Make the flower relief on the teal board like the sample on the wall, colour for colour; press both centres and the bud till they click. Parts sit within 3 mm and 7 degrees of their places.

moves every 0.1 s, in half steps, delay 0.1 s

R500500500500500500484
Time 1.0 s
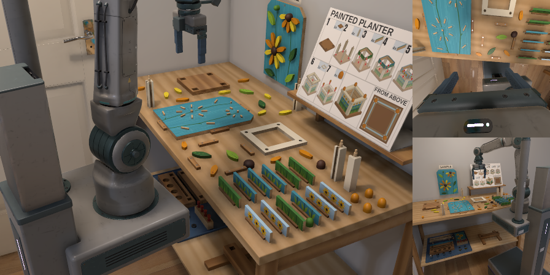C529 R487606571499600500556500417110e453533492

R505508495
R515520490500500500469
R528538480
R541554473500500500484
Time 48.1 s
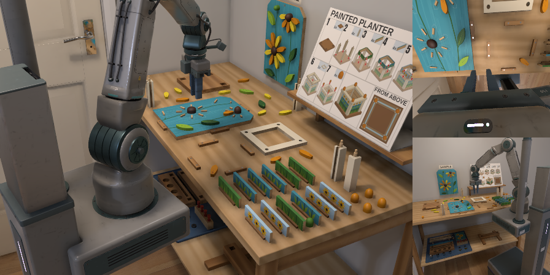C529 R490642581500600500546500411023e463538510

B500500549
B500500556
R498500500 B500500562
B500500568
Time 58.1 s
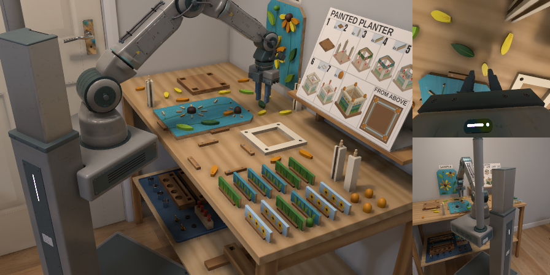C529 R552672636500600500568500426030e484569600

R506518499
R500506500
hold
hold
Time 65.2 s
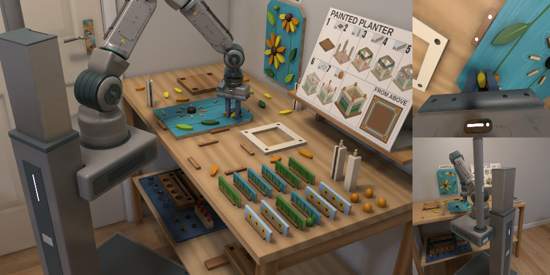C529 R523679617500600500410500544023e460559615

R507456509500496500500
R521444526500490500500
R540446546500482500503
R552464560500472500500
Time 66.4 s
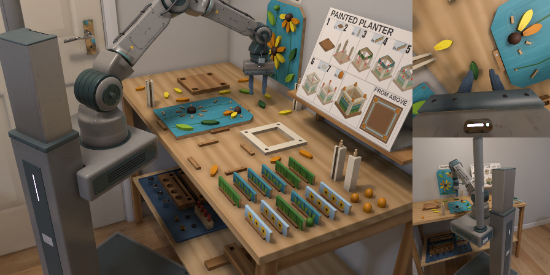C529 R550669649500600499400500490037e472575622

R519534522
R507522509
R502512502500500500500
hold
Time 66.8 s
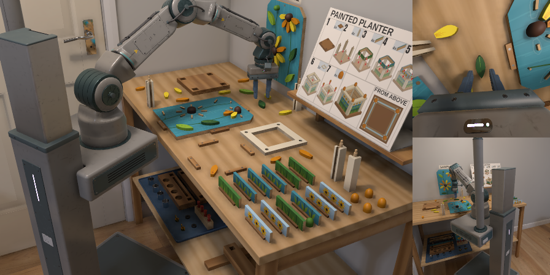C529 R553675653500600500401500486037e477583624

hold
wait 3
R502508500
R502518500500498500500
R502528500
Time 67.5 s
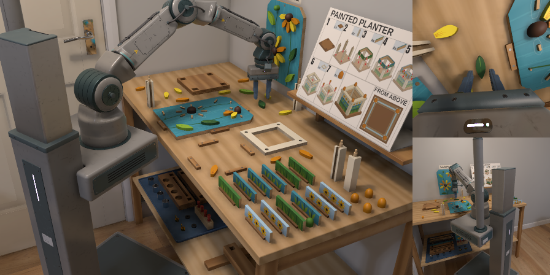C529 R554676653500600500401500486037e477584624

R502528500
R500524498
R500516498
R500508500
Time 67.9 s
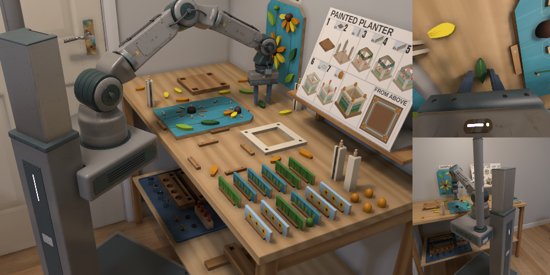C529 R554681653500600500401500485037e479587625

hold
hold
R500500498500500500463
hold
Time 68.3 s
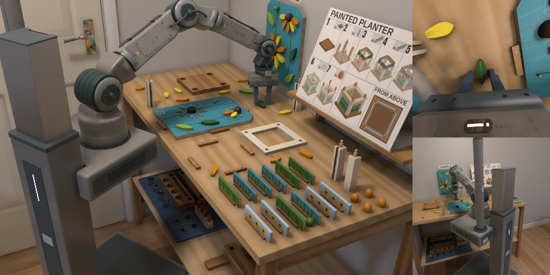C529 R554682653500600500401500485037e479587625

R500500500
hold
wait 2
R500482500
R498464498
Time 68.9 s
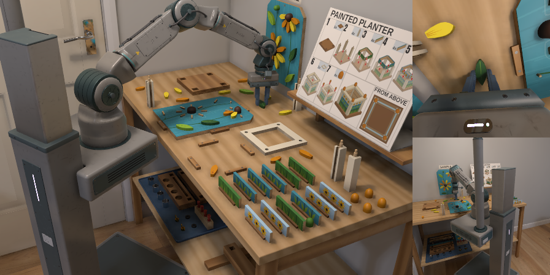C529 R554682653500600500401500485025e479587625

R483440496
R465432490
R436438484500498500500
R413456476500496500500
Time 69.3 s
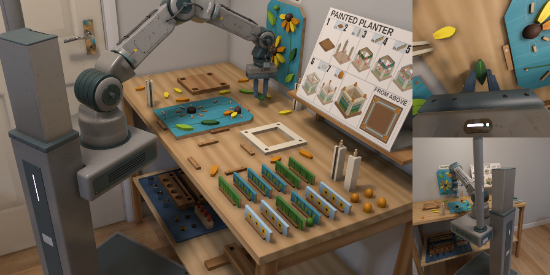C529 R551672652500600500401500485025e474579624

R396476474500494500500
R392488473
R390498471498496502500
R390502471498494502500
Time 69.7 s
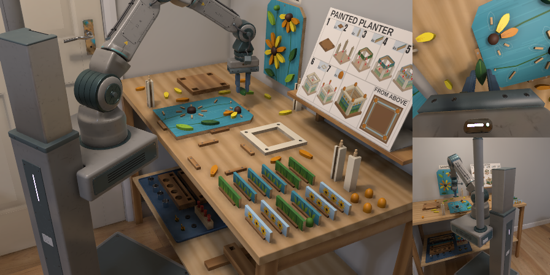C529 R531666647501600501402501482025e460563620

R390502471498494500500
R392502471500494500500
R392502471
R392502471500496502500
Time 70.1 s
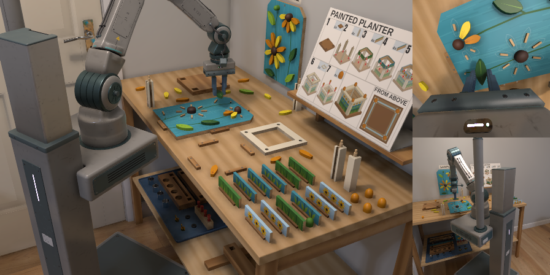C529 R509666641501600500402501478025e446551614

R390502473498494502500
R390502473498494500500
R390502473500494500500
R392504473
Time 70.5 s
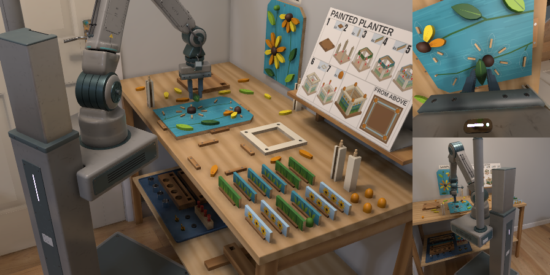C529 R486667635500600500403500475025e434543605

R398510472500496502500
R406518475
R427526483
R452530488
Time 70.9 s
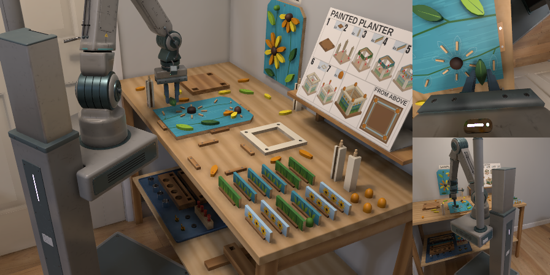C529 R465669630500600500404500472025e426538597

R477526495
R492516499
R500506500
hold
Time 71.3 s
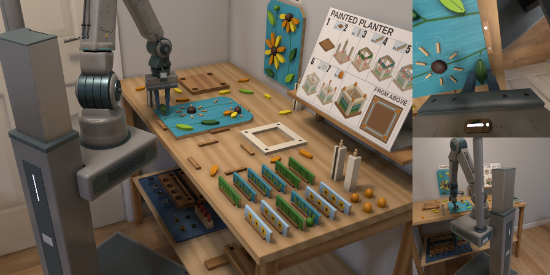C529 R459674628500600500404500472025e425539599

hold
R500500500
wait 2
R500508500500498500500
R500514500500496500500
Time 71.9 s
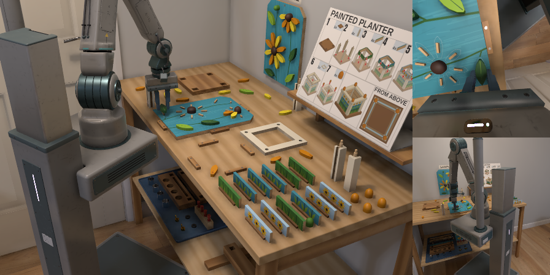C529 R459674628500600500404500472025e426539599

R500518500
R500514500
R500514500
R500514500
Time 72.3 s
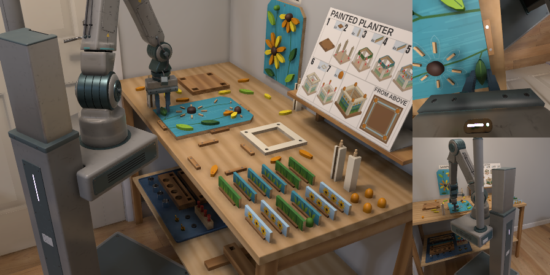C529 R459678628500600500404500470025e427541602

hold
hold
R500504500500500500510
R500504500500500500507
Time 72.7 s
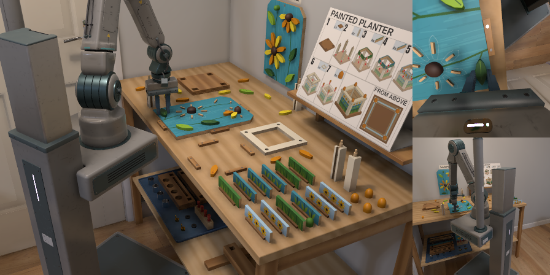C529 R459679628500600500404500471025e428541603

hold
hold
R500498498
R500484498
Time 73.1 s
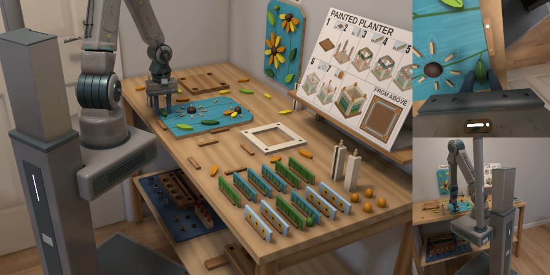C529 R459679628500600500404500470032e428542604

R500468502
R504450520500498500500
R509442541500496500500
R514452569500492500500
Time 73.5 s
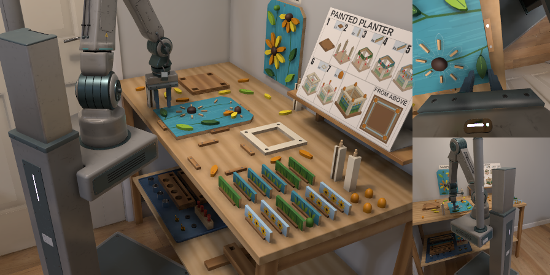C529 R459672630500600500405500470032e425539599

R519470588500490500500
R520488600498488500500
R521496604500488500500
R521502604500486500500
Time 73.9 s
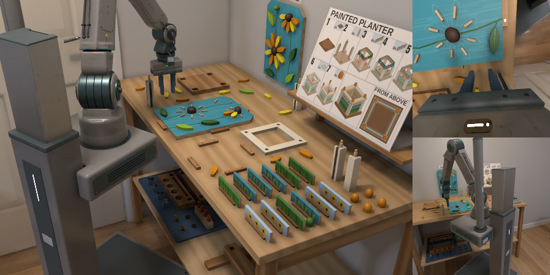C529 R463666648500600499407500463032e423541603

R521504604502486500500
R521506604502486500500
R522508602502486500500
R522516596500488500500
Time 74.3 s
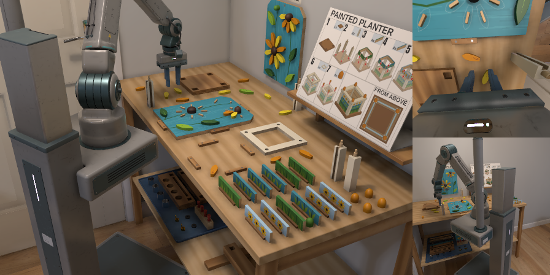C529 R467667670500600500411500454032e425549617

R519524588500492500500
R514532565502494500500
R507536539
R502528516
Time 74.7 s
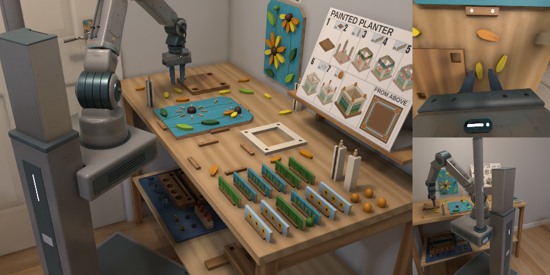C529 R471672686500600500414499449032e428559629

R501516506
R502506500
hold
hold
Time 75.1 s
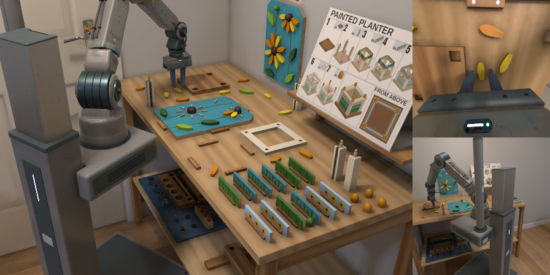C529 R471676687500600500414500449032e429562632

hold
hold
R502508500
R502518498
R502526498
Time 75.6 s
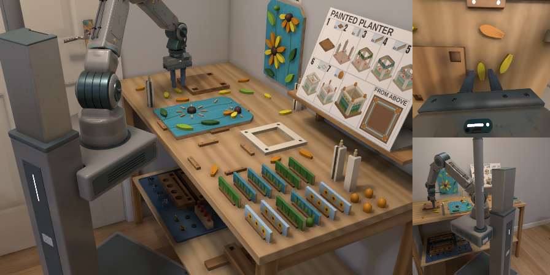C529 R471676687500600500414500449032e429562632

R500528498
R500524500
R500518500
hold
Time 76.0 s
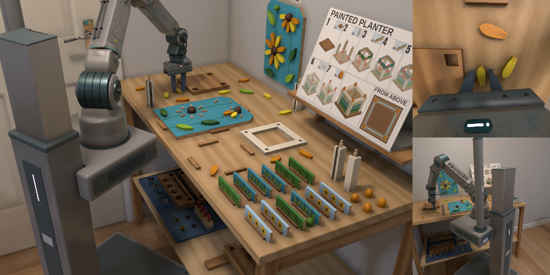C529 R471682687500600500414500449032e430565634

hold
hold
R500500500500500500468
hold
hold
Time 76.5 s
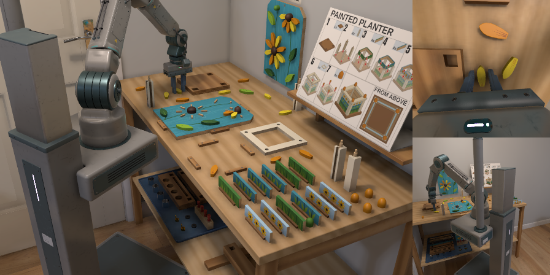C529 R471682687500600500414500449020e430565635

hold
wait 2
R500484500
R502466498
R504444485500502500500
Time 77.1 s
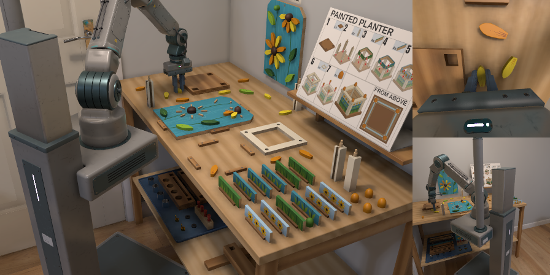C529 R471680687500600500414500449019e430565634

R506434469500506500500
R511438442500512500500
R518454417498518500500
R522474401498522500500
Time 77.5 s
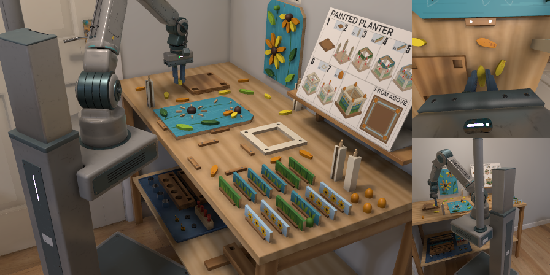C529 R473668678500600501411500454019e428557627

R522490397500524500500
R521498395500524500500
R521502395498524500500
R523502394498524500500
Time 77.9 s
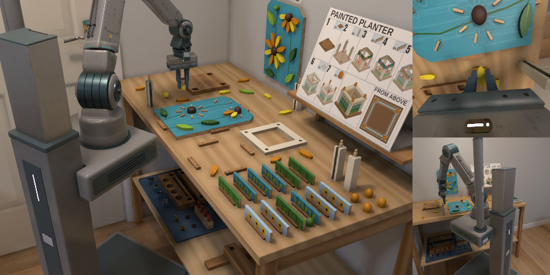C529 R477666657500600501405500469019e429548615

R522504397498524500500
R521504395500524500500
R522506397500524500500
R522510401500522500500
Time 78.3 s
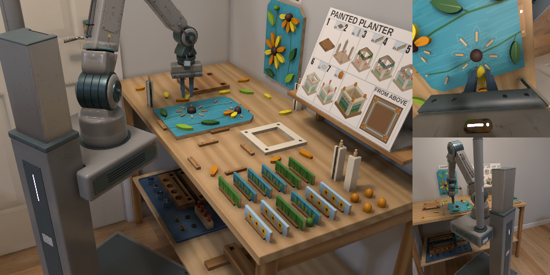C529 R482667636500600501401500486019e431543606

R519518409498516500500
R514528432498510500500
R509532455
R506526479
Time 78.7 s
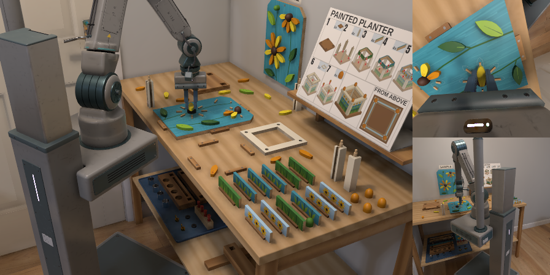C529 R485671620500600500400500496019e435542601

R501516494
hold
R500502500
hold
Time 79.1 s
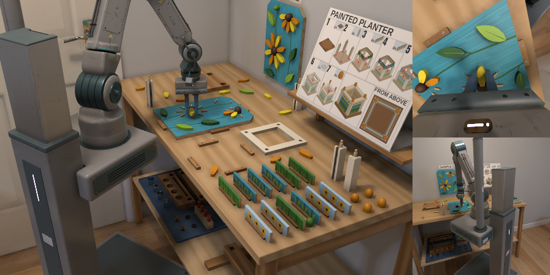C529 R485674618500600500400500496019e438543603

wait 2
R500506500
R502514498
R502518498
R500516500
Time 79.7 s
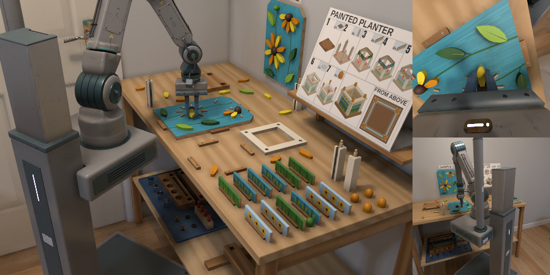C529 R486676618500600500400500496019e439544603

R500514500
R500512500
R500508500
hold
